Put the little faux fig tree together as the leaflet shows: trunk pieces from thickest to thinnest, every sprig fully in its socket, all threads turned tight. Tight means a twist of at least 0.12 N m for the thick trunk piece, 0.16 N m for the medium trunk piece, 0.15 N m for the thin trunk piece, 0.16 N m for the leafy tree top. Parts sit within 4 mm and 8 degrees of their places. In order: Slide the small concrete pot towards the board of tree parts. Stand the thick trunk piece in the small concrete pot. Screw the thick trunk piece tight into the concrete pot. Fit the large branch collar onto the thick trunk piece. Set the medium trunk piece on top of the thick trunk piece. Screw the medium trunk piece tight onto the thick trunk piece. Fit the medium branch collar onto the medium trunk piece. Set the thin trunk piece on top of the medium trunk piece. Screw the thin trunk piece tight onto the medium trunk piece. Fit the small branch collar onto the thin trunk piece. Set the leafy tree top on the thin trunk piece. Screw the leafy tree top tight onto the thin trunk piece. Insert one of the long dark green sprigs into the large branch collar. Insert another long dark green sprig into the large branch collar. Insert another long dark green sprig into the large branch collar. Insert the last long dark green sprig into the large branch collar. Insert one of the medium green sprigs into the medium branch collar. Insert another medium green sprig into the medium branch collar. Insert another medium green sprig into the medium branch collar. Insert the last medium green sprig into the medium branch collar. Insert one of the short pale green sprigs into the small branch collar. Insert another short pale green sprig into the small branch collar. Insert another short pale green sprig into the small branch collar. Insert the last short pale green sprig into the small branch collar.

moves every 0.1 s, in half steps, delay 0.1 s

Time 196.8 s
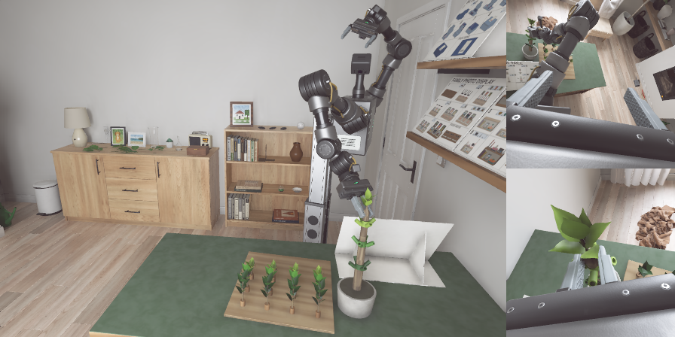C517 R600614492519562424403500476020e563511556 L619465640440559446421465550110e701465708

R505496502499482498500
R500498500499444498500
R498500501499424498500
R500500500499410498500
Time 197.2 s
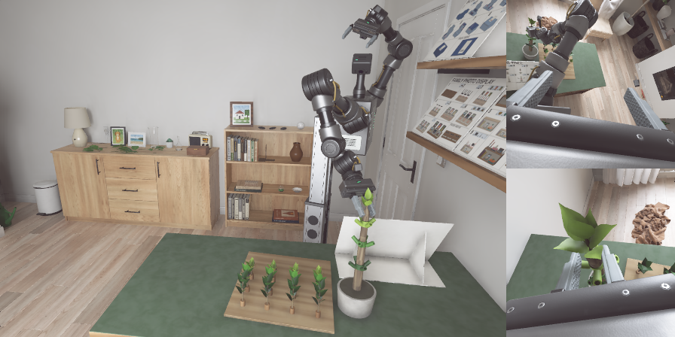C517 R601613493522562425404500471030e563511557 L620465641440559446421465550110e702465708

R504500500500400500500
R507500502500392500500
R508502505500386500500
R505502507500386500500
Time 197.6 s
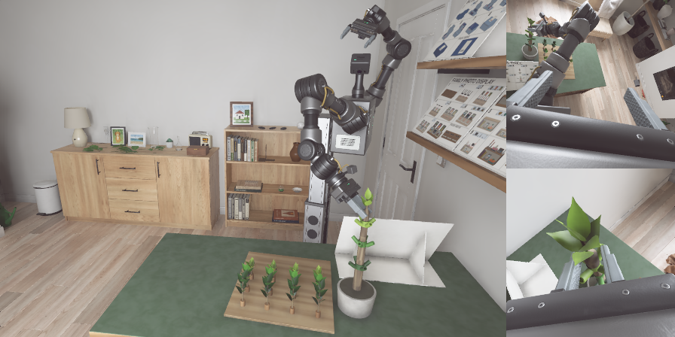C517 R601613493565561455443500418030e560516556 L619465641440559446421465550110e702465708

R499502509500390500500
R496502508500398500500
R498504505500406500500
R501502504501416502500
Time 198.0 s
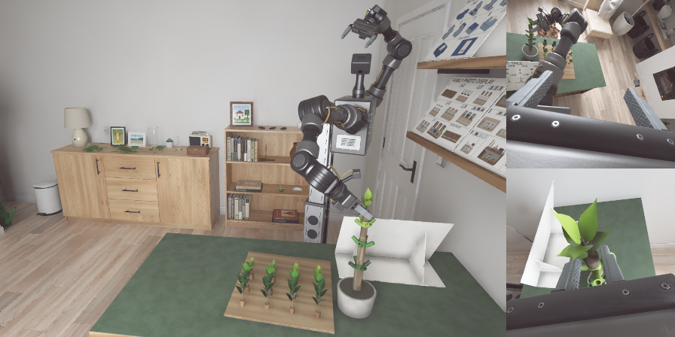C517 R601613494578561512516500401030e562536546 L619465640440559446421465550110e702465708

R503498503501426502500e564566455
R505496502500454500469
R505498502500502500500
R503500501500540500500
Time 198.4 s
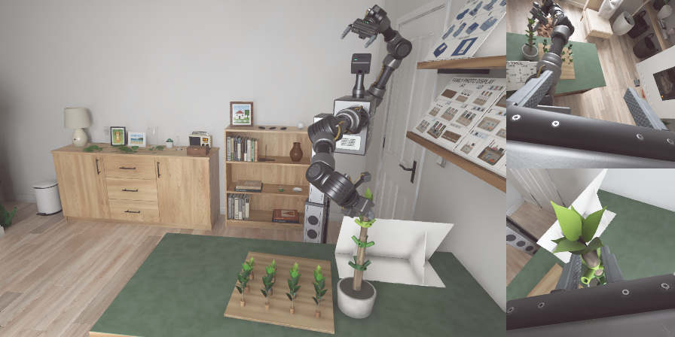C517 R601613495562562548561500421030e571551538 L619465640440559446421465550110e702465708

R496498501500560500500
R499496496499570498500
R502496495500580500500e465398543
R504496492500590500500
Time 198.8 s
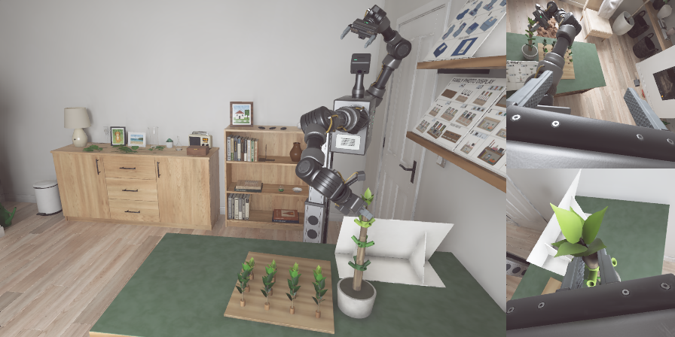C517 R602614495575562523529499404021e564541544 L618465641440559446421465550110e702465708

R500496494500596500500
R498496494500602500500
R496496495500602500500
R496496495499600498500
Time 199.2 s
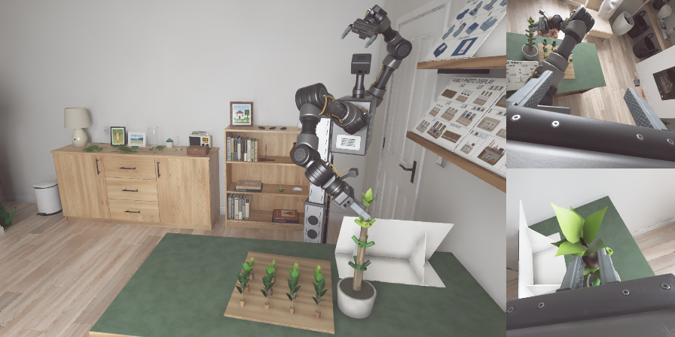C517 R602614493573562471463499407021e559520554 L619465641440559446421465550110e701465708

R497496497501594497500
R497496499501586497500
R498496501500576500500
R498496501500568500500
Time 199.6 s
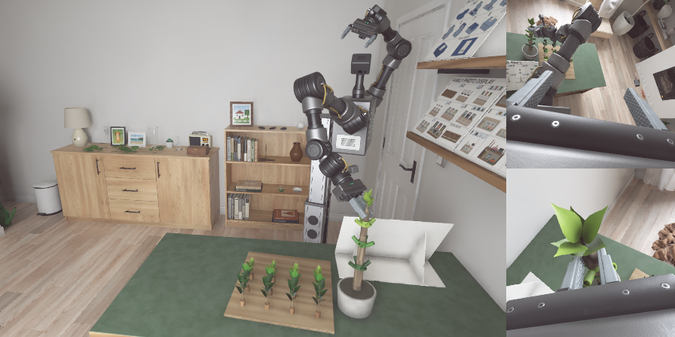C517 R601614492539562431413499451021e559513559 L619465640440559446421465550110e701465708

R498496501501560497500
R501496502501534497510
R503496503500490500500
R505496502500450500500
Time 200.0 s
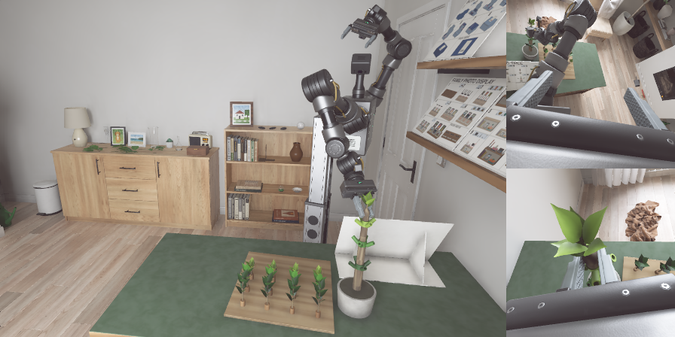C517 R600614492509562422401499488021e565511554 L619465640440559446421465550110e701465708

R503496503499426498500
R501498504499414498500
R503500501500402500500
R504502500500392500500
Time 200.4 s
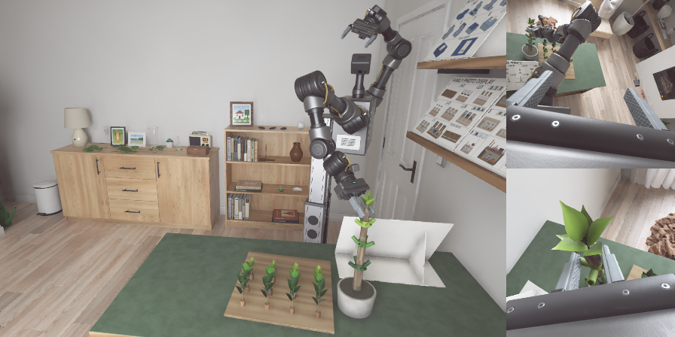C517 R601613493541561433415500447031e559512559 L619465641440559446421465550110e701465708

R505502502500386500500
R504502505500384500500
R501502508500386500500
R498502507501394502500
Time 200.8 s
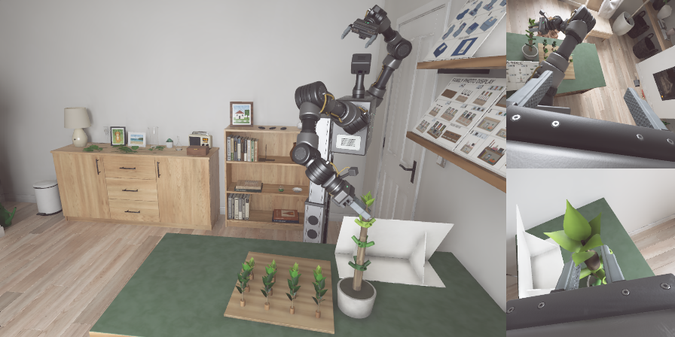C517 R602613493577561481477499403031e560523553 L619465640440559446421465550110e701465708

R496502508501404502500
R500502504501414502500
R501500504500426500500
R503498503500442500500
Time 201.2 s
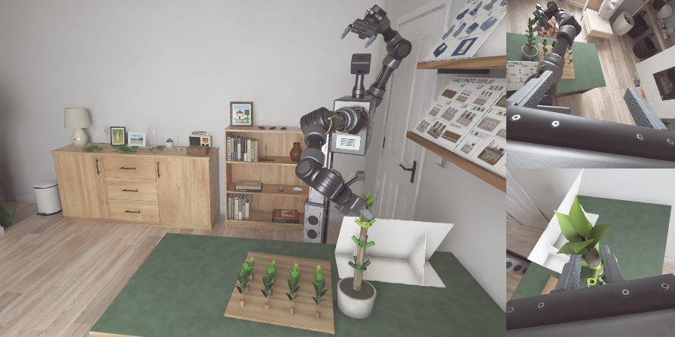C517 R601613495571562534544500410031e566547542 L619465640440559446421465550110e701465708

R503496501500468500500
hold
hold
hold
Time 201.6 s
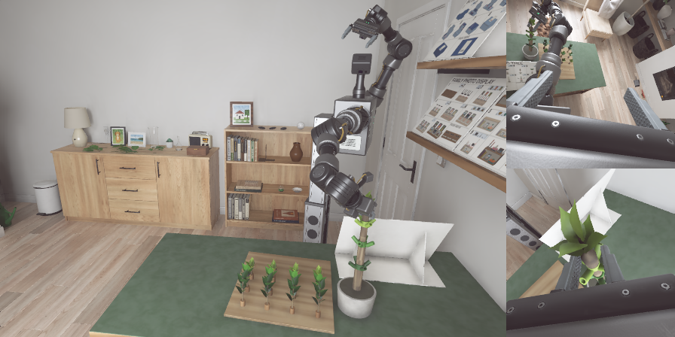C517 R602613495560562551566500424031e573553537 L620465640440559446421465550110e701465708

hold
hold
R504502499501520502469
R504502499500542500500e455460529
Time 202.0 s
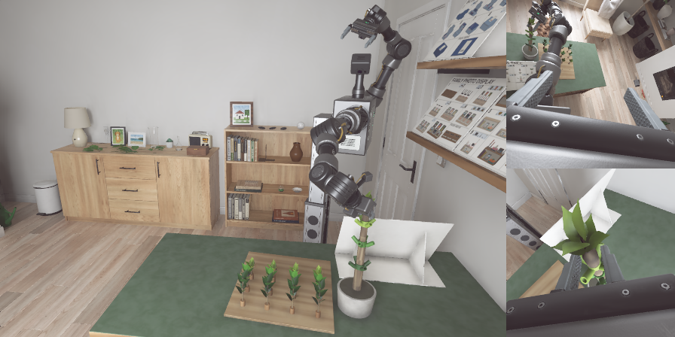C517 R601613495560562551565499424031e573553537 L619465641440559446421465550110e701465708

R498498501500558500500
R498496501500568500500
R501494497499576498500
R502494495499586498500
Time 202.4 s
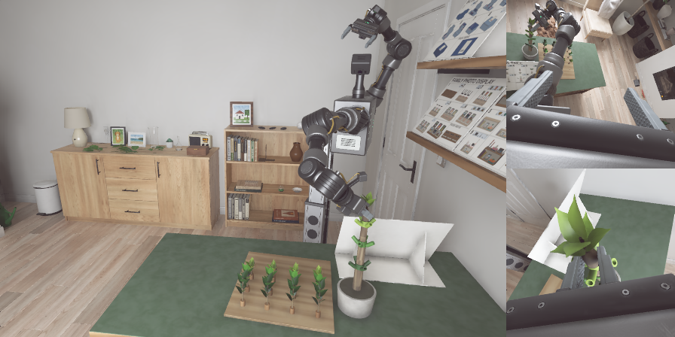C517 R602614495574562527535500406020e564543544 L619465641440559446421465550110e701466708

R502494493500596500500
R500494494502602499500
R497494497501602497500
R497494497499602498500
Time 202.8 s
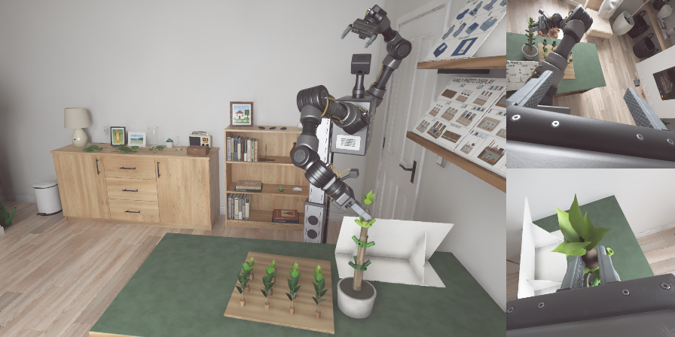C517 R602614493575562476470499405020e560522553 L619465640440559446421465550110e701466708

R497494497499598498500
R497494499499590498500
R497494499501580497500
R498494501501572497500
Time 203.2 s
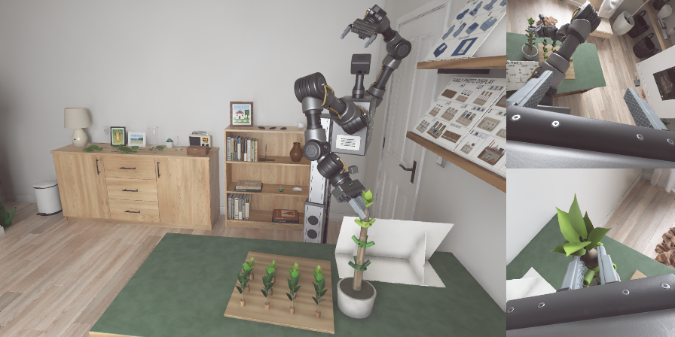C517 R601614493542562434416499446020e559513559 L619465640440559446421465550110e701466708

R498494501502564499500
R501494502499550498510
R503494501499508498500
R505494502499464498500
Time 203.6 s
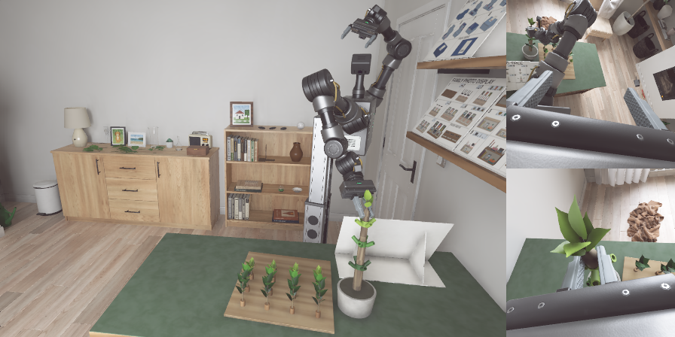C517 R600614492509562422401499488020e566510554 L619465640440559446421465550110e701466708

R503494503499434498500
R501498504499420498500
R503500501500406500500
R504502500500394500500
